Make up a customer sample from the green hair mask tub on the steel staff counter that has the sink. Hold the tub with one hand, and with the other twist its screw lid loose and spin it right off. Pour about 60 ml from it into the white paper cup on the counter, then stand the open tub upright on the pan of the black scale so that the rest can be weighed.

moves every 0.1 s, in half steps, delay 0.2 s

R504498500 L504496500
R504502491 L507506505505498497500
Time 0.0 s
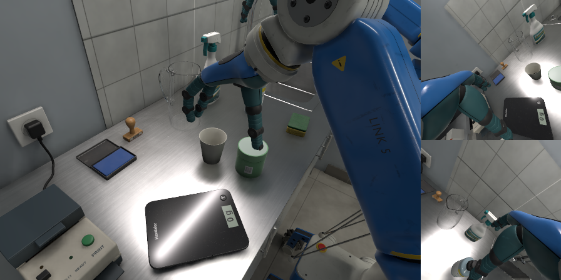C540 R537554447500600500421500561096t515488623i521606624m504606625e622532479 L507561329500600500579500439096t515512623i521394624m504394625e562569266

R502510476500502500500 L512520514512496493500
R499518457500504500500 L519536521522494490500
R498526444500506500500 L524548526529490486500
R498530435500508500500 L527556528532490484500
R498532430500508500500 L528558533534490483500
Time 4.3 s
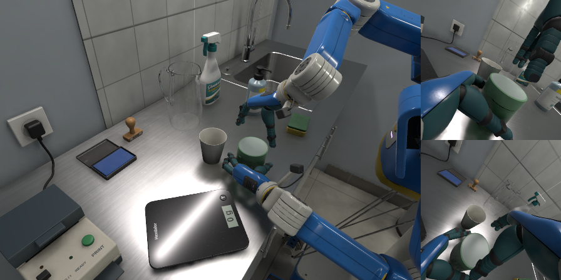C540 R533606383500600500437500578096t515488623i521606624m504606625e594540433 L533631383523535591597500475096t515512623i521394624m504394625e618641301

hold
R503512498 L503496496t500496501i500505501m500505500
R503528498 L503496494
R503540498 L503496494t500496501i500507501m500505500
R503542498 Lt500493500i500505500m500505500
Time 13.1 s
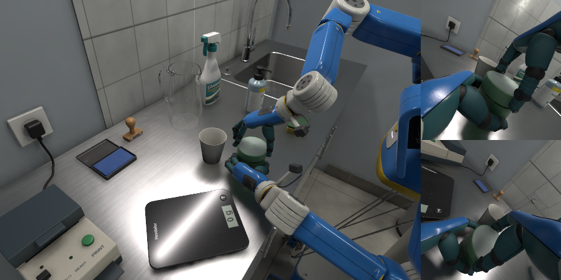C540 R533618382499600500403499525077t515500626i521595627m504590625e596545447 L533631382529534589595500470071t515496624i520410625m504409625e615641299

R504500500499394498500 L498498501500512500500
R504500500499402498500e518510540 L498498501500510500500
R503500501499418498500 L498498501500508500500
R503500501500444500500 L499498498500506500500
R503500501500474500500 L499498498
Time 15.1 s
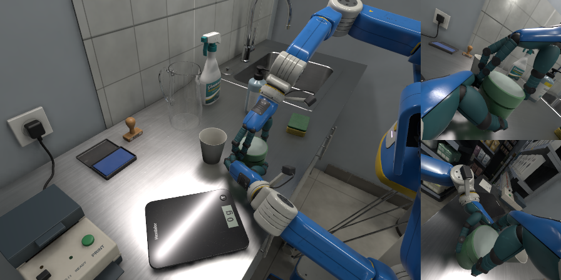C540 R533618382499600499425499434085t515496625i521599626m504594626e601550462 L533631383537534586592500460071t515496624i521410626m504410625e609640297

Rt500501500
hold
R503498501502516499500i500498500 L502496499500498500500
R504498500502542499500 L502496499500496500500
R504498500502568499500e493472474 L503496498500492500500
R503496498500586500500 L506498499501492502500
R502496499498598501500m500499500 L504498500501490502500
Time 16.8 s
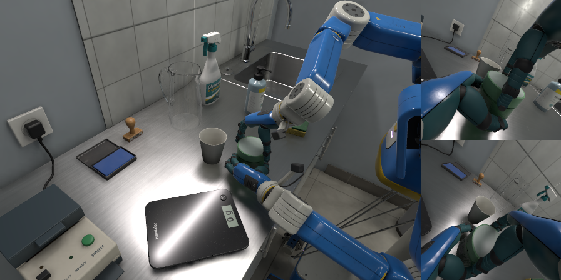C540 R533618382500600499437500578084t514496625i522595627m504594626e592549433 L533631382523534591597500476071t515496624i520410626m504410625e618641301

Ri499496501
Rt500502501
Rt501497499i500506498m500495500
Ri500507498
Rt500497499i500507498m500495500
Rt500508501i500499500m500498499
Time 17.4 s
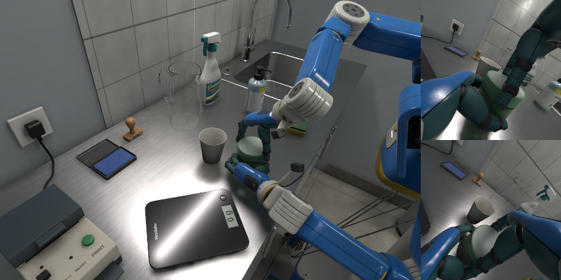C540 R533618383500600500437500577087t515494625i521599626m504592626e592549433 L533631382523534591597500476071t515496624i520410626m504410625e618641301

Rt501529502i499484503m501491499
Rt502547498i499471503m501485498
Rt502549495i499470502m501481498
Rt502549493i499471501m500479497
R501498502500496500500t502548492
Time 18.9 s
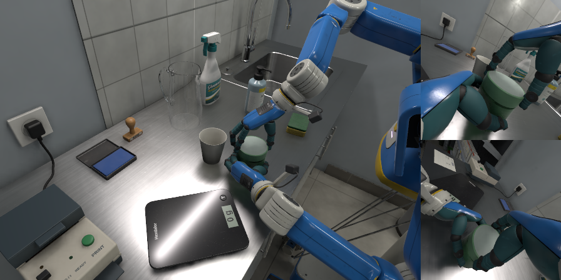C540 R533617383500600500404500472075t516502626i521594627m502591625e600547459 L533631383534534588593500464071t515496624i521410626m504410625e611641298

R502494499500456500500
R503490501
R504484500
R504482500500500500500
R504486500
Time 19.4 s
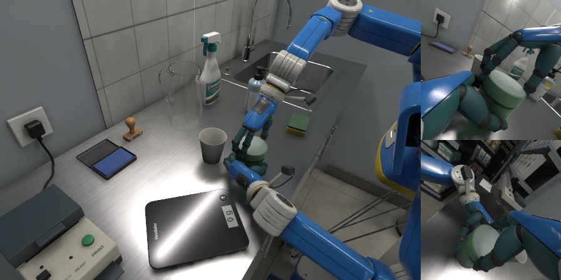C540 R533616382500600500425500434075t515502625i521594627m502591625e602549462 L533631382538534586592500460071t514496624i520410626m504409625e609640297

hold
L503498501
Rt501548493m503479497
hold
hold
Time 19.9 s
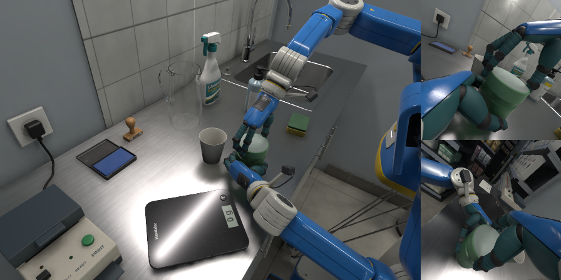C540 R533615383500600500425500434075t515502625i521594627m502591625e602548462 L533631383538534586592500460071t514496624i520410626m504409625e609640297

hold
L504498500
hold
Rt504548492
hold
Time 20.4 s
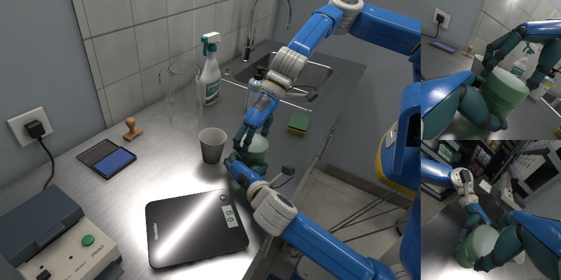C540 R533615382500600500425500434075t514502625i522594627m504591626e602548462 L533631382538534586592500460071t514496624i521410626m504409625e609640297

hold
R503470501
R502444503500502500500 Lt504449487
R500432525500510500500t505548492i497472500
R500440548500518500500
R496462575500528500500 L503498501
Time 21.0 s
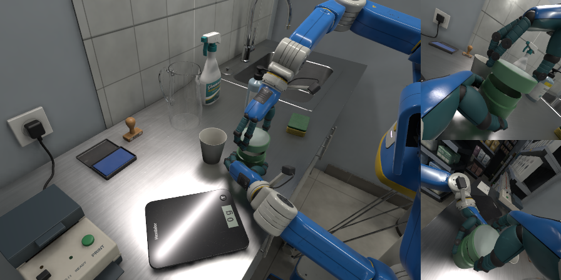C540 R533606384500600500423500436075t514502625i522594627m504591626e603544463 L533631382538534586592500460071t515496624i521410626m504409625e609640297

R496488587500534500500
R494508595500536500500e534484536
R494518591500534500500
R495540581500532500500
R497562564500526500500
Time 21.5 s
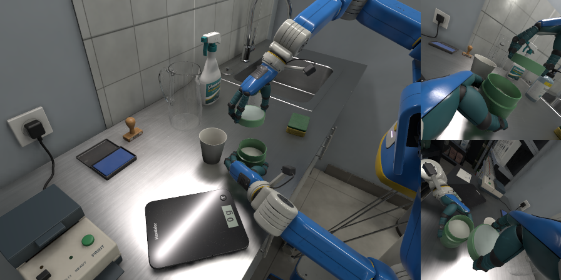C540 R531604406500600500408500460075t516502625i521593627m504591626e612539473 L533631383538534586592500460071t515496624i521410626m504409625e609640297

R500578537500516500500
R502584515
R503580501
R502570499
R502554499
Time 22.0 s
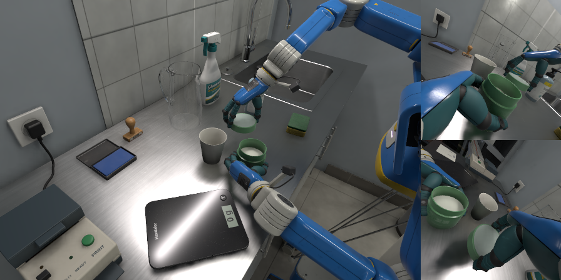C540 R530625415500600499404500472075t516502625i521593627m504591626e611548476 L533631383538534586592500460071t515496624i521410626m504409625e609640297

R503542501
R503530501501500502500
R502522499
R502512499
hold
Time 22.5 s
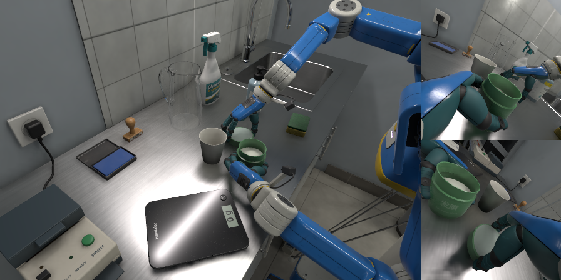C540 R530635415500600500404500472075t516502625i521593627m504591626e610556475 L533631382538534586592500460071t515496624i521410626m504409625e609640297

hold
Rt501536497i499480501m501484498 L503472501
Rt500512501i499493501m500494500 L501442502
Rt500499500i500501500m500501500 L501410502
Rt500497500i500503500m500503500 L498394501499502503500
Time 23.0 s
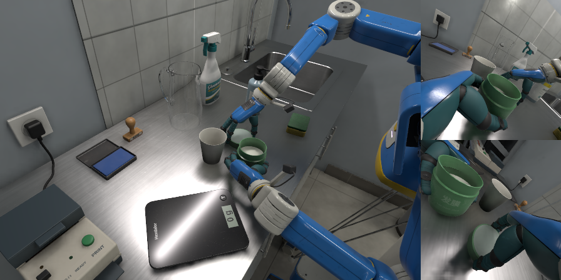C540 R530635414500600500404500472077t516501625i521594627m504591626e610556475 L533624383538534586592499460071t514496624i520410626m504409625e607640296

Rt500496500i500503499m500505500 L484390504499504507500
R504494500t500494500i500506499m501511500 L462400510500506512500
R503476501t500494499i500508498m501509500 L434424517499510519500e385480521
R503450501m500505499 L411452520499512526500
R503422501i499500500 L398474523499514531500
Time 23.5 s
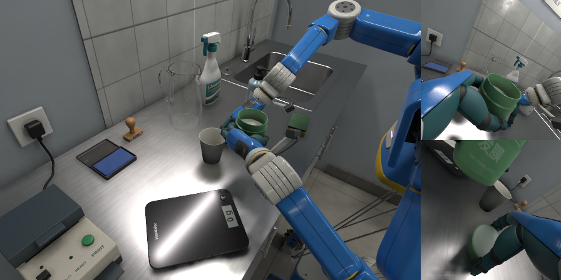C540 R530634415500600500404500472094t516493625i522602625m504602626e610555475 L525603384539538584590506456071t514496624i520410626m504409625e585635295

R503406501t499499500 L395488525497514531500t505449488
R500398500498508501500 L395500525495514532500
R499406498496516500500 L399510525497514531500t505444484i500538493m501523496
R495428498494526501500 L404528524497514531500
R491456500492532502500 L413538521497512531500
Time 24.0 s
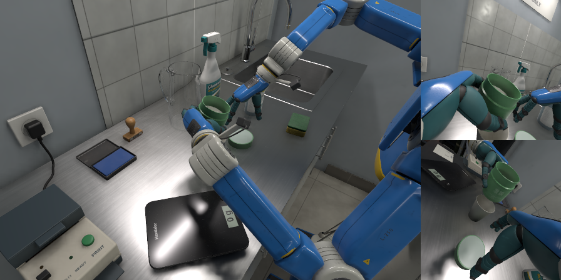C540 R529610414499600498402499480096t515491624i521601626m504603625e613542476 L495602390537552577577530443071t514496624i521411626m504410625e560628305

R489478501490536503500e491484484 L434534517499508535500
R489490501490536503500 L460522511498506538500
R491496500493536504500 L487506505499502539500
R493496499493536504500 L507492501499500539500
R493496499492536502500 L517486497502498540500
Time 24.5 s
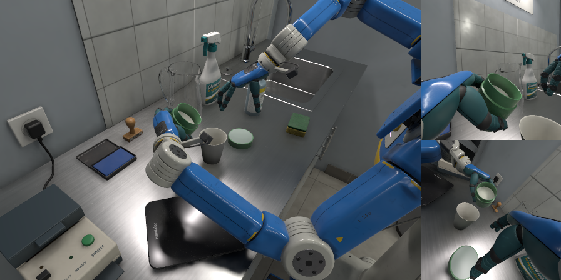C540 R525606414496600492400497508096t515491624i521601626m504603625e612538473 L481610393526562574561548438071t514496624i521411626m505410625e553625314

R493496499492536502500 L518484499501500538500
R491498500493536504500 L516488500501500534500
R489498501493536504500 L513488499501500530500
R490498499492536502500 L511492499501500518500
R490496499490536503500
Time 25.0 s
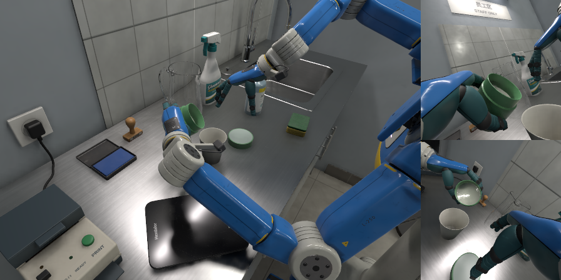C540 R522606414490599487409496540096t515491624i521601626m504603625e608539468 L483608393504567574544565438071t514496624i521411626m505410625e557628313

R492496498490534503500 L504494500
R491498500493534504500
R493498499495532503500
R494496501495528503500
R496496500494522501500 L504494500
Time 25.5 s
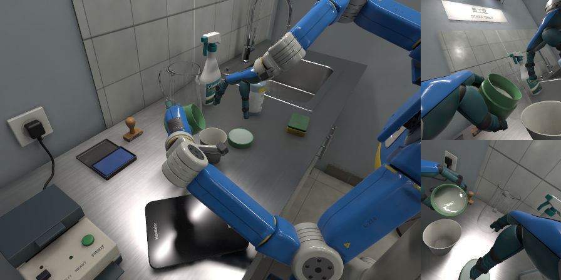C540 R518606414483597484425498567096t515491624i521601626m504603625e604540462 L484608393503567574542566438071t514496624i522411626m505410625e558629313

R497496499497516502500
R502496499498508501500
hold
hold
hold
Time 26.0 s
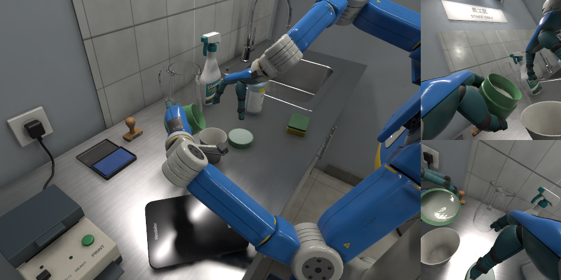C540 R517606413481597483434500575096t515491624i521601626m504603625e602540460 L484608393503567574542566438071t514496624i522411626m505410625e558629313

hold
L504494500501500502500
hold
hold
L510490497501500513500
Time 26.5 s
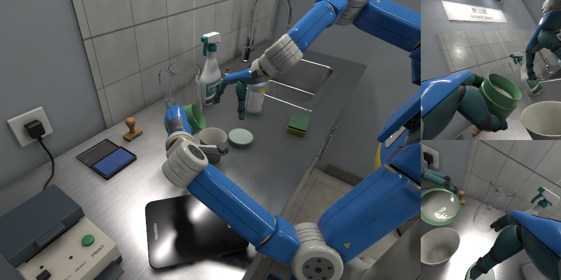C540 R517606414481597483434500575096t515491624i521601626m504603625e602540460 L484608393502567574541567438071t514496624i522411626m505410625e558629313

L515486494500500528500
L518484495500500537500
L519484496500500537500
L521484500501500538500
L521484500502500540500
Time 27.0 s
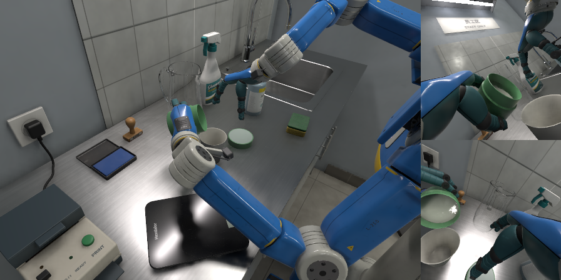C540 R517606413481597483434500575096t515491624i521601626m504603625e602540460 L486605392485566574523575438071t514496624i522411626m505410625e562631312

L521486500502502540500
L522486499501502538500
L522484499501500538500
L521484500502500536500
L516484500501500531500
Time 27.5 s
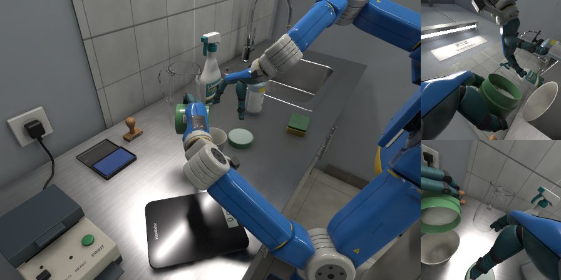C540 R517606414481597483434500575096t515491624i521601626m504603625e602540460 L490603392464556574496579438071t514496624i522411626m505410625e567635313

L514486501500500525500
L512488500501500518500
L511490499501500513500
L509492500500500509500
L507492501500502509500
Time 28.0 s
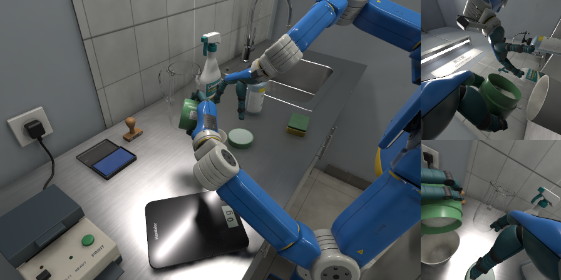C540 R517606414481597483434500575096t515491624i521601626m504603625e602540460 L492600392454549574482577439071t514496624i522411626m505410625e570637314

L507492501500502509500
L507494501499500507500
L507494501499500507500
L509492500500500509500
L509492500500500509500
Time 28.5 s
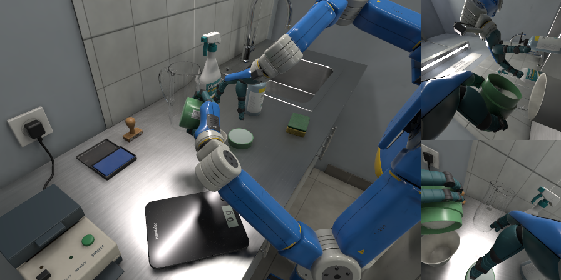C540 R517606414481597483434500575096t515491624i521601626m504603625e602540460 L492600392451546575476575439071t514496624i522411626m505410625e571638315

L507492501499500507500
L507492501499500507500
L507492501500500509500
L508494498500500509500
L508494498500500509500
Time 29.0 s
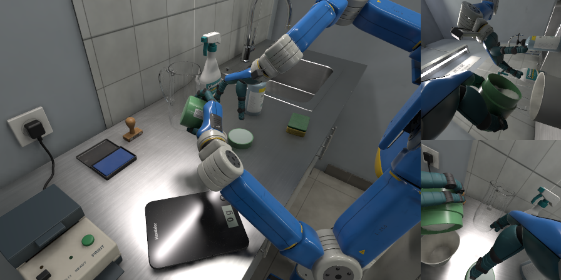C540 R517606414481597483434500575096t515491624i521601626m504603625e602540460 L493599392448541575470573439071t514496624i522411626m505410625e572638315

L509494500500500509500
L507492501501500506500
L507492501501500506500
L507494501499500507500
L509494500500500509500
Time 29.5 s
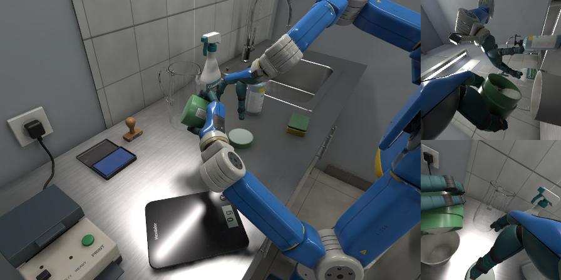C540 R517606414481597483434500575096t515491624i521601626m504603625e602540460 L494598392445538575466571439071t514496624i522411626m505410625e573639316

L509494500500500509500
L506494499500500509500
L507494501499500507500
L507494501499500507500
L509494500499500507500
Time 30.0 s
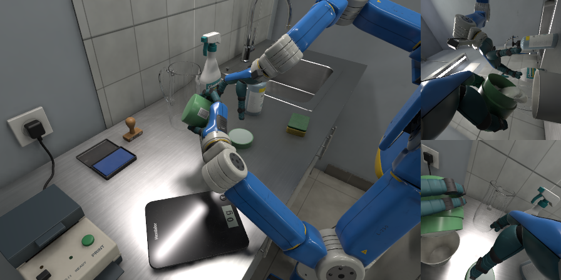C540 R517606414481597483434500575096t515491624i521601626m504603625e602540460 L495598392443534575461569439071t514496624i522411626m505410625e575639316

hold
hold
hold
hold
hold
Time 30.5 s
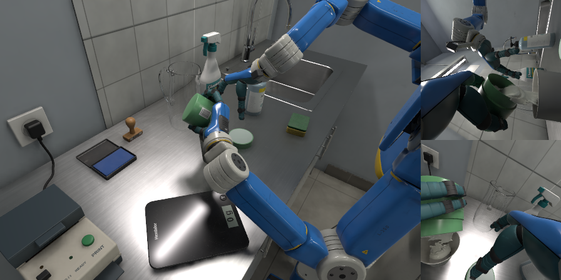C540 R517606414481597483434500575096t515491624i521601626m504603625e602540460 L496597392442532575459567439071t514496624i522411626m505410625e575640316

hold
L504494500501500502500
hold
hold
hold
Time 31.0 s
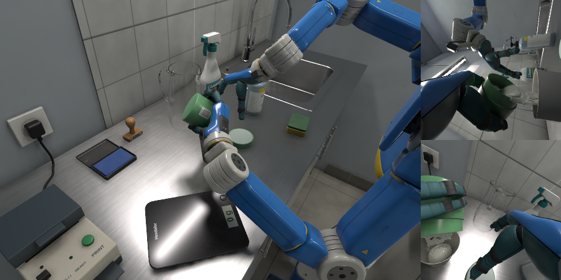C540 R517606414481597483434500575096t515491624i521601626m504603625e602540460 L496597392442532575459568439071t514496624i522411626m505410625e575640316

hold
hold
hold
hold
hold
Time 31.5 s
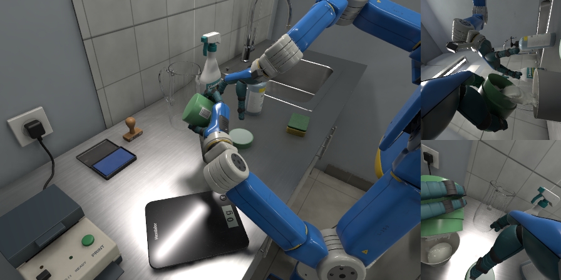C540 R517606414481597483434500575096t515491624i521601626m504603625e602540460 L496597392442532575459568439071t514496624i522411626m505410625e575640316

hold
hold
hold
hold
hold
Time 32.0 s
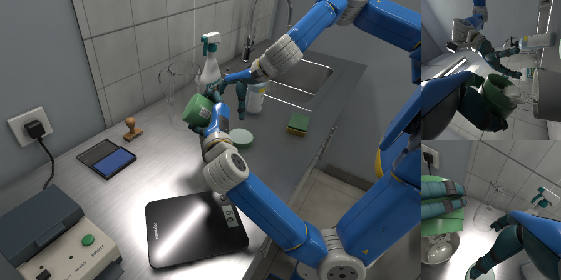C540 R517606414481597483434500575096t515491624i521601626m504603625e602540460 L496597392442532575459568439071t514496624i522411626m505410625e575640316

hold
hold
hold
hold
hold
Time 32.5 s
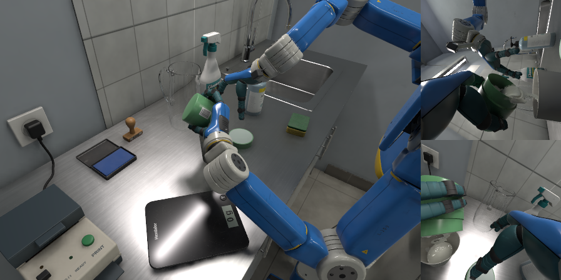C540 R517606414481597483434500575096t515491624i521601626m504603625e602540460 L496597392442532575459568439071t514496624i522411626m505410625e575640316

hold
hold
hold
hold
hold
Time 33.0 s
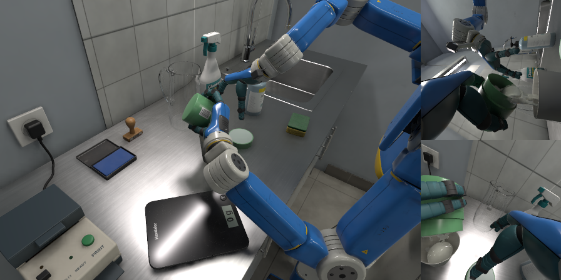C540 R517606414481597483434500575096t515491624i521601626m504603625e602540460 L496597392442532575459568439071t514496624i522411626m505410625e575640316

hold
hold
hold
hold
hold
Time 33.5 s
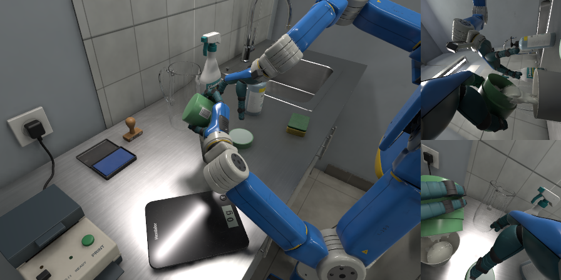C540 R517606414481597483434500575096t515491624i521601626m504603625e602540460 L496597392442532575459568439071t514496624i522411626m505410625e575640316

hold
hold
hold
hold
hold
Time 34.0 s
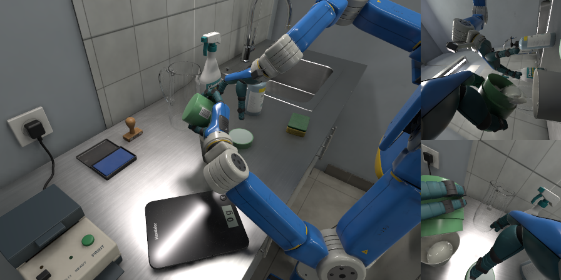C540 R517606414481597483434500575096t515491624i521601626m504603625e602540460 L496597392442532575459568439071t514496624i522411626m505410625e575640316

hold
hold
hold
hold
L504496500499500503500
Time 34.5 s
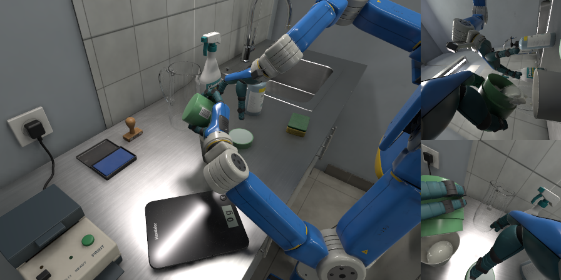C540 R517606414481597483434500575096t515491624i521601626m504603625e602540460 L496597392442532575459568439071t514496624i522411626m505410625e575640316

L507494501500500504500
L507494501499500507500
L507494501499500507500
hold
hold
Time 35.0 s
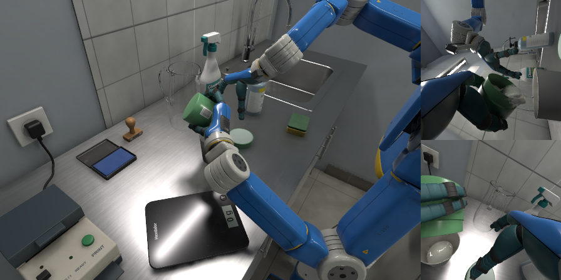C540 R517606414481597483434500575096t515491624i521601626m504603625e602540460 L496597392440530575456565439071t514496624i522411626m505410625e576640316

hold
hold
hold
hold
hold
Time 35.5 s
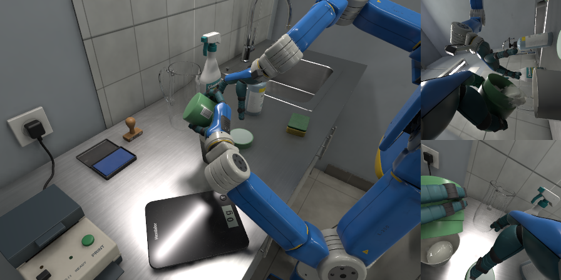C540 R517606414481597483434500575096t515491624i521601626m504603625e602540460 L496597392440530575456565439071t514496624i522411626m505410625e576640316

hold
hold
hold
hold
hold
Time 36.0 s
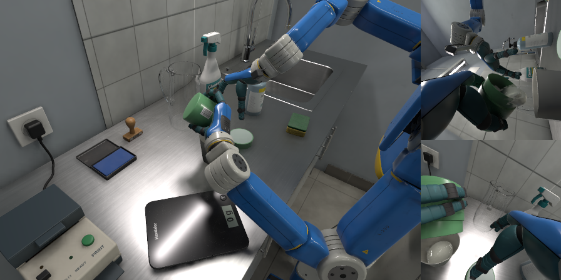C540 R517606414481597483434500575096t515491624i521601626m504603625e602540460 L496597392440530575456565439071t514496624i522411626m505410625e576640316

hold
hold
hold
hold
hold
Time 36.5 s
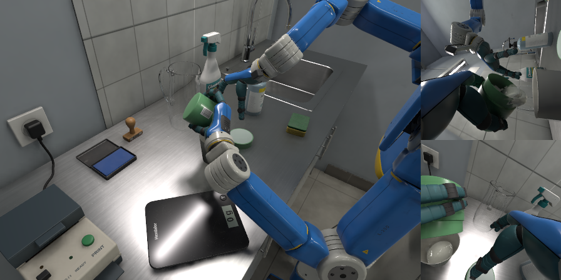C540 R517606414481597483434500575096t515491624i521601626m504603625e602540460 L496597392440530575456565439071t514496624i522411626m505410625e576640316

hold
hold
hold
hold
hold
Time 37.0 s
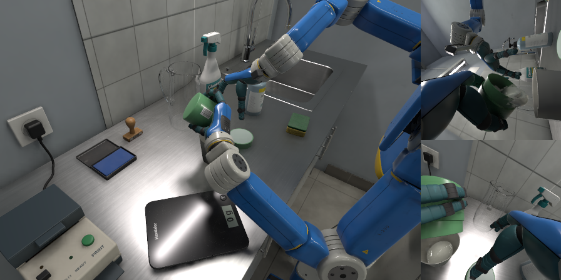C540 R517606414481597483434500575096t515491624i521601626m504603625e602540460 L496597392440530575456565439071t514496624i522411626m505410625e576640316

hold
L504494500501500502500
L506494499500500504500
hold
L504496500
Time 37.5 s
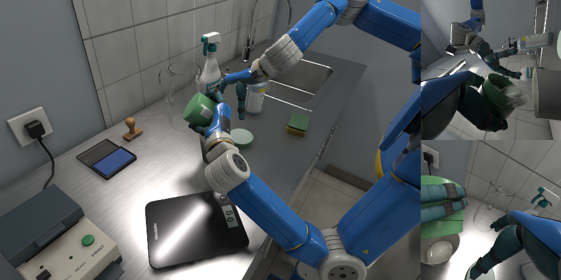C540 R517606414481597483434500575096t515491624i521601626m504603625e602540460 L497597392440529575455565439071t514496624i522411626m505410625e576640317

hold
hold
hold
hold
hold
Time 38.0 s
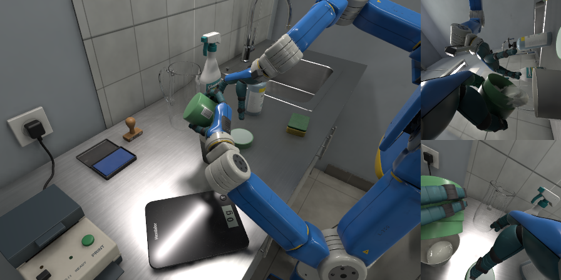C540 R517606414481597483434500575096t515491624i521601626m504603625e602540460 L497597392440528575455565439071t514496624i522411626m505410625e576640316

hold
hold
hold
hold
hold
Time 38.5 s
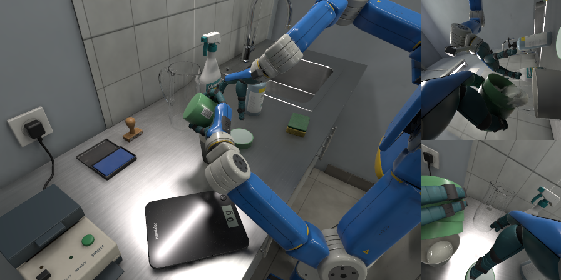C540 R517606414481597483434500575096t515491624i521601626m504603625e602540460 L497597392440528575455565439071t514496624i522411626m505410625e576640316

hold
hold
hold
hold
L504496500501500502500
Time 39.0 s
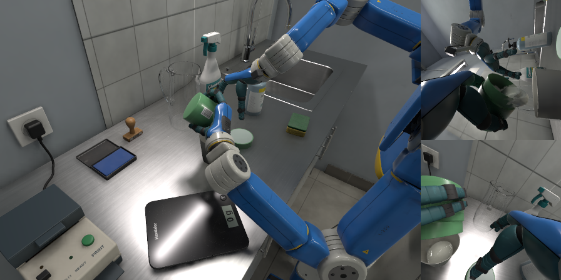C540 R517606414481597483434500575096t515491624i521601626m504603625e602540460 L497597392440528575455565439071t514496624i522411626m505410625e576640316

L505494502500500504500
L507494501500500504500
L507494501500500504500
hold
hold
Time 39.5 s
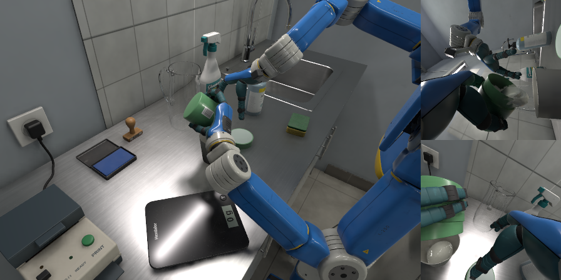C540 R517606414481597483434500575096t515491624i521601626m504603625e602540460 L497597392439526575453563439071t514496624i522411626m505410625e577641317

hold
hold
hold
hold
hold
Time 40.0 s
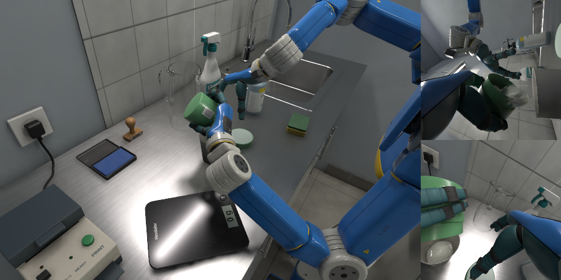C540 R517606414481597483434500575096t515491624i521601626m504603625e602540460 L497597392439526575453563439071t514496624i522411626m505410625e577641317

hold
hold
hold
hold
hold
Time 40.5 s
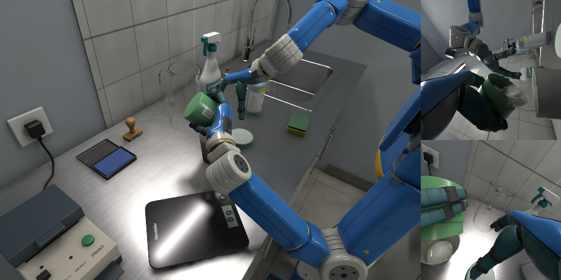C540 R517606414481597483434500575096t515491624i521601626m504603625e602540460 L497597392439526575453563439071t514496624i522411626m505410625e577641317

hold
hold
L500494500500500496500
L497494499500500491500
L496494500499500487500
